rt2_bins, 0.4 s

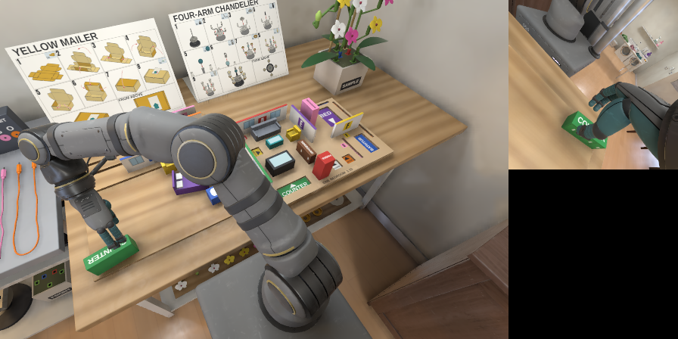R 337 285 103, 0 0 -100, -100 -6 0, 40, tips 13 13 105, 17 65 105, 3 65 106. Base. Camera 5 124 613, 53 -29 -80, -48 -88 0

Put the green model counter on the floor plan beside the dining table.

0 121 160 112 127 128 137 131 128 128 128 128 128 128 128 128 128 128 128 128
